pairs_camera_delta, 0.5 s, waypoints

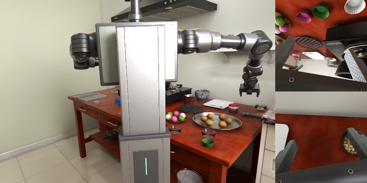R 834 26 1291, 45 53 72, 84 2 -54, 92. L 23 -14 1325, 67 71 21, -7 -22 97, 92. Base. Camera 451, -4 -98 -21

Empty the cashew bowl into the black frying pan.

R: position x=+49 y=+38 z=-47 rotation rx=+2.3 ry=+16.8 rz=+7.4 | L: position x=+0 y=+0 z=+0 | base forward=+0 left=+0 turn_left=+0.0
